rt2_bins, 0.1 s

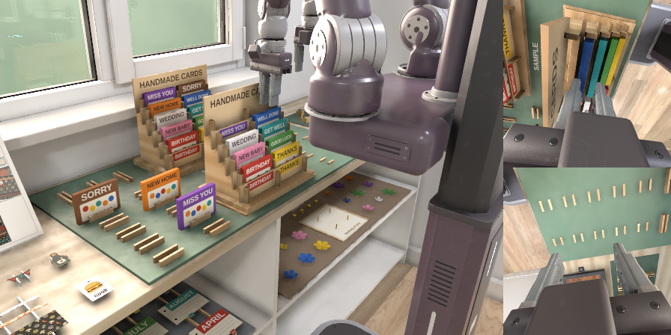R 411 -244 1020, 0 0 -100, 100 1 0, 70. L 371 0 984, 0 4 -100, -100 0 0, 20. Base. Camera -298 857 1289, 59 -69 -42, -76 -65 1

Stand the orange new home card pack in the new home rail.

0 128 128 128 128 128 128 65 127 141 130 128 128 128 201 128 128 128
